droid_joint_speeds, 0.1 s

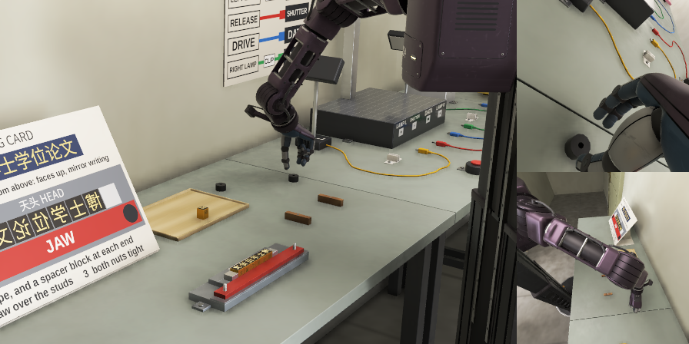R joints 62 73 -122 75 -108 63 -23, 234 -558 846, 0 0 -100, -75 -66 0, 37, tips 13 14 105, 20 64 105, 5 63 106, -8 33 55, -18 33 50. Torso joints 802. Base. Camera 489 1350 1448, -8 -95 -31, -100 8 3

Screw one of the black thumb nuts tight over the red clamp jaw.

[-0.17, -0.17, -0.01, -0.18, 0.08, -0.15, 0.04, 0.54, 0.000, 0.000, 0.000, 0.000, 0.000, 0.000, 0.000, 0.000, 0.000, 0.000, 0.000, 0.000, 0.000, 0.000, 0.000, 0.000, 0.000, 0.000, 0.00]
